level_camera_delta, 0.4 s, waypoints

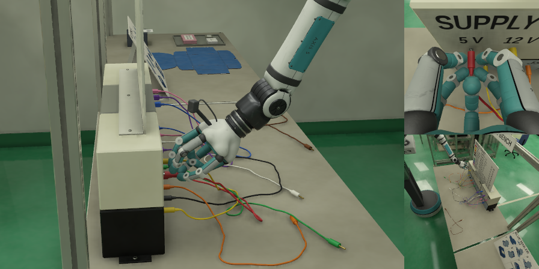R -44 543 1224, -76 65 -10, 44 62 65, 23, tips 0 -25 147, 23 -7 147, 7 10 145, 13 -17 93, -12 -4 145. Base. Camera 716, 0 35 94, 100 0 0

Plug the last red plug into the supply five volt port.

R500500500500500500483t500500500i500500500m492488493r500500500l515504492 B500500500
